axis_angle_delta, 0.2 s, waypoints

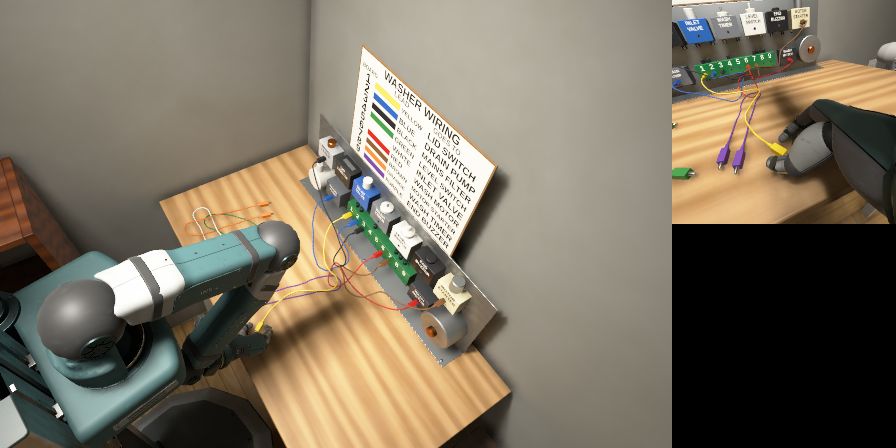R 343 16 16, 56 49 -67, 66 -75 0, 16, tips 15 25 125, 15 69 126, 6 43 74. Base. Camera 110 -425 1134, 44 40 -80, 73 -68 7

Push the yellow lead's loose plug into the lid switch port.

position: 0.0 0.0 -0.1; rotation: 0.94 0.18 0.28 0.1; gripper: 0.8; thumb: 0.0 0.6 0.0; index: 0.0 -0.6 0.0; middle: 0.0 0.0 0.0
base: 0.0 0.0 0.0
